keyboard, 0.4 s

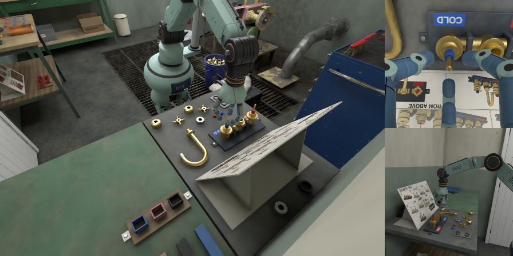R 133 473 511, -1 100 0, 100 1 9, 39, tips 0 -29 147, 24 14 147, -24 14 146. Base. Camera 600, 0 72 69, 100 0 0

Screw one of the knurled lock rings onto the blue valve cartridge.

> a43 r15 w45 q15 z10
